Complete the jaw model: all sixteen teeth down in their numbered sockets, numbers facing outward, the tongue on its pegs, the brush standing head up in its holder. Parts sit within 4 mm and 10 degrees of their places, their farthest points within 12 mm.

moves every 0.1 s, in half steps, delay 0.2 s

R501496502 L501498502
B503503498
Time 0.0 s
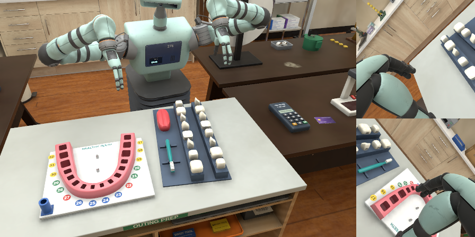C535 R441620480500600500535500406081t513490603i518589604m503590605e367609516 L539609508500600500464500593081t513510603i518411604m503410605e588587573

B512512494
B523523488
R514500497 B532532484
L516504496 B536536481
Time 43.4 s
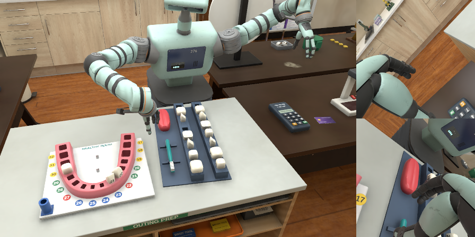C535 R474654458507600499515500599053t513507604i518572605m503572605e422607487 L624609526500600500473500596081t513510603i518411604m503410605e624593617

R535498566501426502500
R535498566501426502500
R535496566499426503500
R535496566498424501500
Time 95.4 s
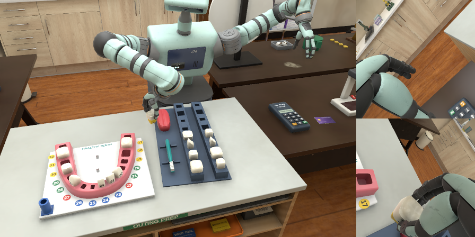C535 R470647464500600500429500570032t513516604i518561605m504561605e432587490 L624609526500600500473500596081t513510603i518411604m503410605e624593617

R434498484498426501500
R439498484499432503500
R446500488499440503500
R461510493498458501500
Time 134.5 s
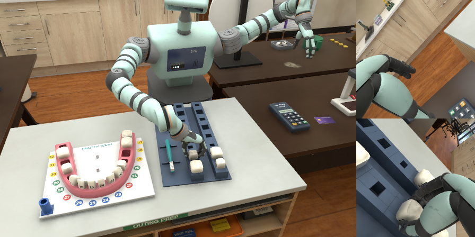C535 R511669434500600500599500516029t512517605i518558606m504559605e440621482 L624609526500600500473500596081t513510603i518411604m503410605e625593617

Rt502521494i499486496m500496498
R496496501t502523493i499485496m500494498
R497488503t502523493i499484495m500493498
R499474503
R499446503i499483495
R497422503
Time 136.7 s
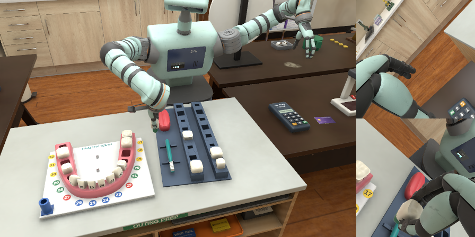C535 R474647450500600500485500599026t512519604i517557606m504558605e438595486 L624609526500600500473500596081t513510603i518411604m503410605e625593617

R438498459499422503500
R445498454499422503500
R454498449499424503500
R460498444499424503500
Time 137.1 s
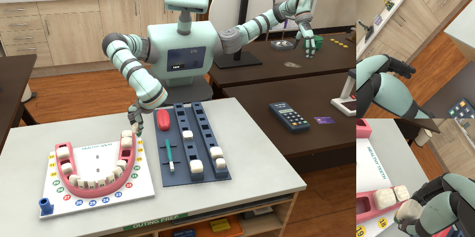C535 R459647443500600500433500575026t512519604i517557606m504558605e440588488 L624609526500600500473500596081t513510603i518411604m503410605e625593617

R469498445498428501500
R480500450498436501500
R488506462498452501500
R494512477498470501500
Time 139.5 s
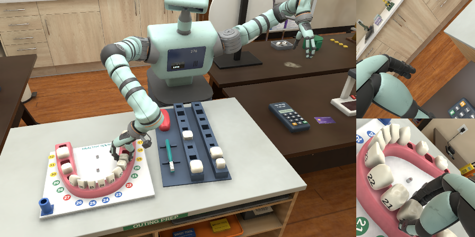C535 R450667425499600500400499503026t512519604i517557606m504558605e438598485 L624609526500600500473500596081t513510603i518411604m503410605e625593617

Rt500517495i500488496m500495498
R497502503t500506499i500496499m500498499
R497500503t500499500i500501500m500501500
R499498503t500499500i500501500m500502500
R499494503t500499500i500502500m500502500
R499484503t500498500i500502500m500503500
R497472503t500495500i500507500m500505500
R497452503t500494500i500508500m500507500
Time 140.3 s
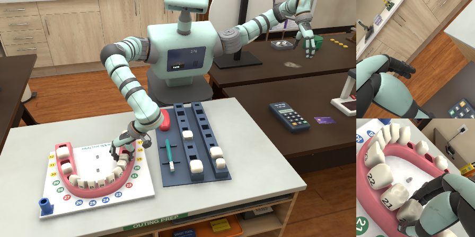C535 R450667425499600500400499503030t512516604i518559606m503559605e438597485 L624609526500600500473500596081t513510603i518411604m503410605e625593617

R498440507500504500500t500496500
R501454515500516500500
R503476525502530499500m500502500
R512490538504546499500t501495500i500505499m500506500
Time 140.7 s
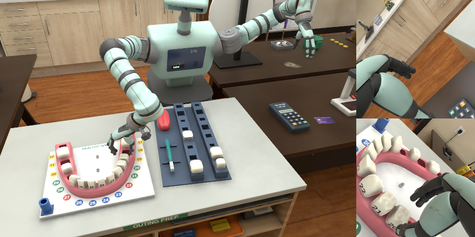C535 R450657426499600500400499504042t512511604i518567606m503566605e438592487 L624609526500600500473500596081t513510603i518411604m503410605e625593617

R520496550504562499500
R531498555504572499500i500504500
R540498556504574499500t500498500
R550500550503576497500
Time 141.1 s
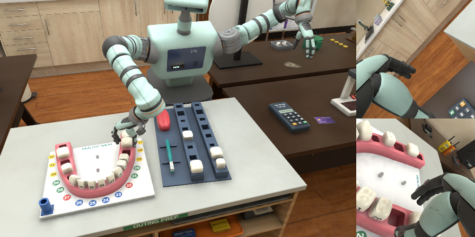C535 R453655434500600502407499537050t513508605i518571605m503571605e441591487 L624609526500600500473500596081t513510603i518411604m503410605e625593617

R558500543503576497500
R564500536503576497500
R570498528503576497500e500542487
R574498516501576496500
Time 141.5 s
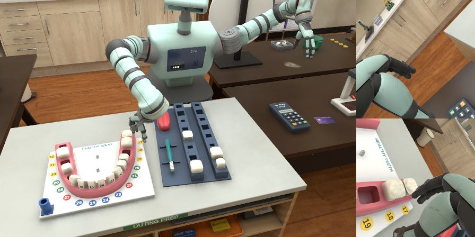C535 R464655444503600502443500582054t513506605i518573606m503572605e443594486 L624609526500600500473500596081t513510603i518411604m503410605e625593617

R577500506501576496500
R577498495501578496500
R576498487501578496500
R576498474498576494500
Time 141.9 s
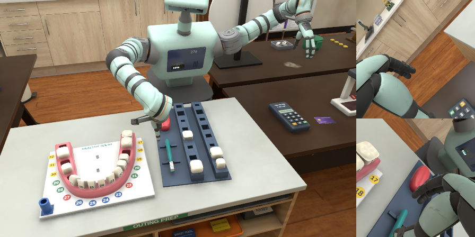C535 R481654447506600500497500600054t513506605i518573606m503573605e443602483 L624609526500600500473500596081t513510603i518411604m503410605e625594617

R572498463498576494500
R566500454498578494500
R560500448496578495500
R551498441495576498500
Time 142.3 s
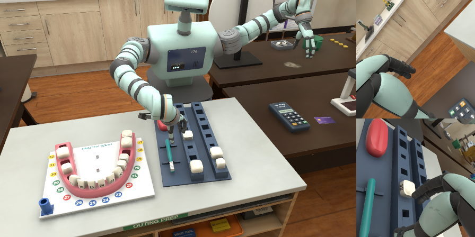C535 R498654441507600496552500585054t513506605i518573606m503573605e446610482 L624609526500600500473500596081t513510603i518411604m503410605e625594617

R543498437495574498500
R530502442495566498500
R519508453497552497500
R510514469497534497500
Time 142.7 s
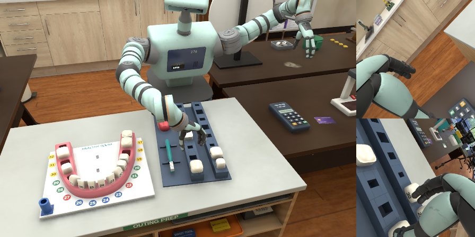C535 R510655428504600491590500543054t513506605i518573606m503573605e451613482 L624609526500600500473500596081t513510603i518411604m503410605e625594617

R503516484496518499500
R499510496497506499500
R496502501
hold
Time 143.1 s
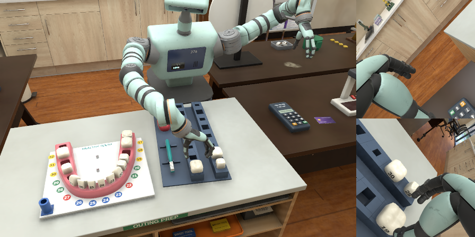C535 R513658420502599489599500517054t513506605i518573606m503573605e453616482 L624609526500600500473500596081t513510603i518411604m503410605e625594617

hold
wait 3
R498496505
hold
hold
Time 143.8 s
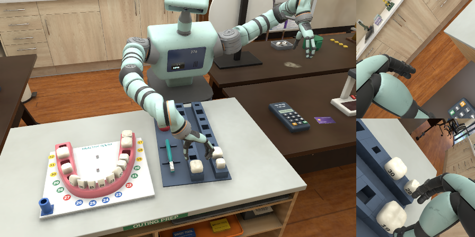C535 R513658420502599488599500516054t513506605i518573606m503573605e453616481 L624609526500600500473500596081t513510603i518411604m503410605e625594617

R497512503
R496526501498502501500t500503500i500498500m500497500
R496536501t500505500i500496500m500495500
R495540504t500505500i500496500
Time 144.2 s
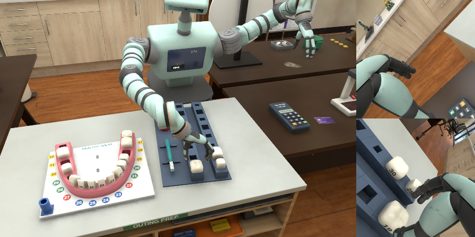C535 R513661420502599488599500516054t513506605i518573606m503572605e453617481 L624609526500600500473500596081t513510603i518411604m503410605e625594617

R498530505t500505500i500496500m500495500
R497518503t500504500i500496500m500495500
R497506503t500504500i500495500m500495500
R498500505t500504500i500495500m500495500
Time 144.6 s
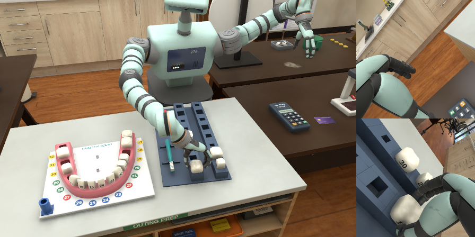C535 R513668420502599488599500515043t513512605i518568606m503567605e452621481 L624609526500600500473500596081t513510603i518411604m503410605e625594617

Rt500499500i500494500m500501500
Rt500501500i500499500m501500500
Rt500509499i500495499m500498500
R497498503t501518497i500490498m500494499
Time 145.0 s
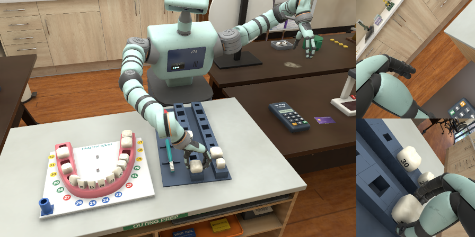C535 R513669420502599488599500515039t513512605i518563606m503564605e452622481 L624609526500600500473500596081t513510603i518411604m503410605e625594617

R497496503t502523495i500486497m500492498
R497488503
R498474505t502523494i499485496m500491497
R498444505m500491498
R498418505500498500500
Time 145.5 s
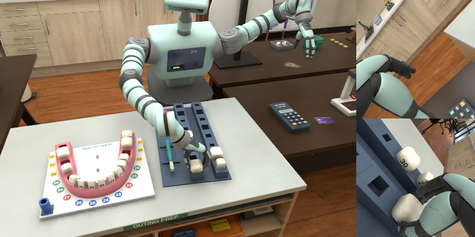C535 R513668420502599488599500515035t513515604i518563605m504563605e452621481 L624609526500600500473500596081t513510603i518411604m503410605e625594617

R494414513500492500500
R492424524500482500500
R485450540500462500500
R474476556500444500500
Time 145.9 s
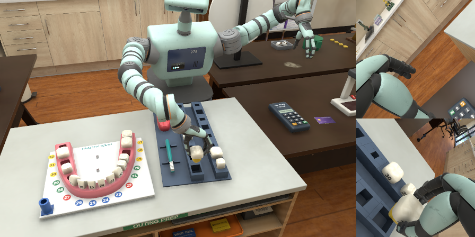C535 R513652421502599488598500520035t513515604i517563605m503563605e452613482 L624609526500600500473500596081t513510603i518411604m503410605e625594617

R463492567502434499500
R453496570502426499500
R446498569500422500500
R438500563501422502500
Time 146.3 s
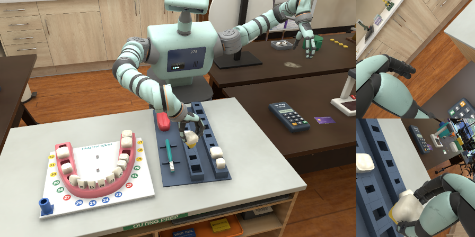C535 R507647433507599489580500560035t513515604i517563605m503563605e447609482 L624609526500600500473500596081t513510603i518411604m503410605e625594617

R431500555503422501500
R428498548503422501500
R425498538503422501500
R421498529503422501500
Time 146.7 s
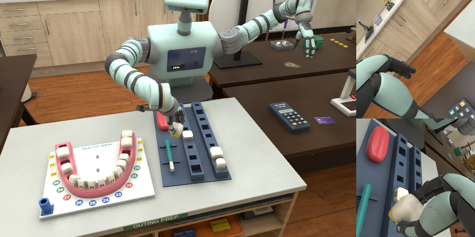C535 R493647446512599495533501594035t513515604i517563605m503563605e441605483 L624609526500600500473500596081t513510603i518411604m503410605e625594617

R421500518501422502500
R422500509501422502500
R423498500501422502500
R424498491501422502500
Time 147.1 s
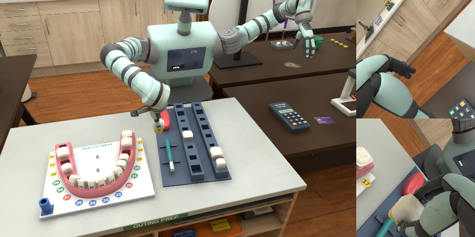C535 R477647451513599503474501597035t513515604i517563605m503563605e438597485 L624609526500600500473500596081t513510603i518411604m503410605e625594617

R429498481501422502500
R435498473500422500500
R443498467498420501500
R450498463499422503500
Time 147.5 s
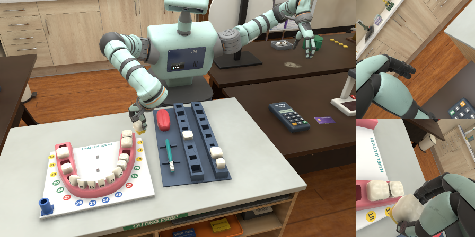C535 R461647448509599510425500566035t513515604i517563605m503563605e438588489 L624609526500600500473500596081t513510603i518411604m503410605e625594617

R460498459499426503500
R470498460498434501500
R481506471498452501500
R489514483498468501500
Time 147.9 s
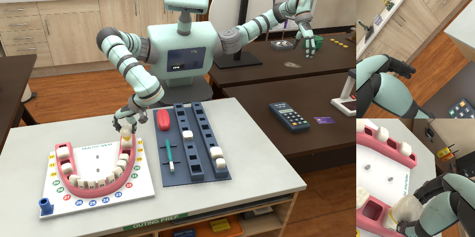C535 R452647439502599513401500515035t513515604i517563605m503563605e435584491 L624609526500600500473500596081t513510603i518411604m503410605e625594617

R493518492500484500500
R497518497t501522495i500485497
R498510501
hold
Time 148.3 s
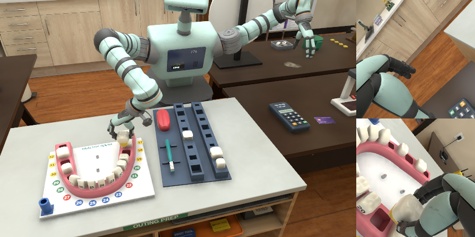C535 R449651435500599513400500495035t513515604i517563605m503563605e433585491 L624609526500600500473500596081t513510603i518411604m503410605e625594616

hold
hold
R499506503
R501518504499498498500
R501528504
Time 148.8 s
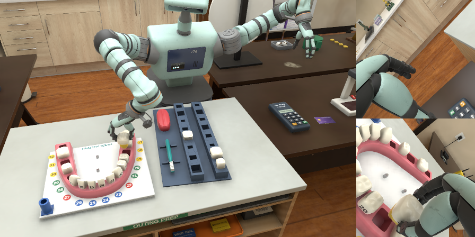C535 R450652435500599513400500495035t513515605i518562605m504563605e433586490 L624609526500600500473500596081t513510603i518411604m503410605e625594617

R499532503
R496536501
R498534501
R499530503
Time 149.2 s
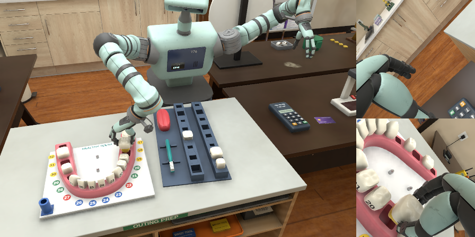C535 R450658436500599513400501495035t513515605i518562605m504563605e432590489 L624609526500600500473500596081t513510603i518411604m503410605e625594616

R499524503
R499518503
R499516503
R498510501
